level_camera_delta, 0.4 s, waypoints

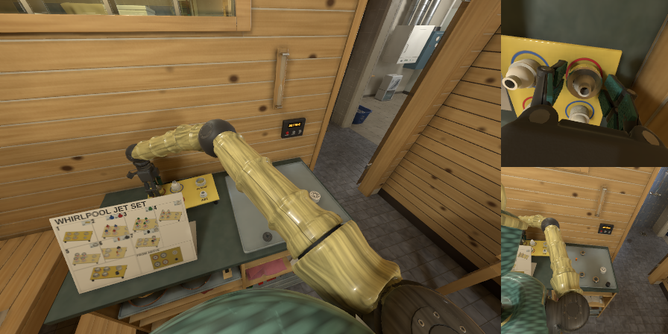R -510 666 616, 0 100 0, -19 0 98, 67. Base. Head -22 40. Camera 754, 0 64 77, 100 0 0

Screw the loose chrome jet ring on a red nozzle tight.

R500500501500401500500 B500500500 E501500
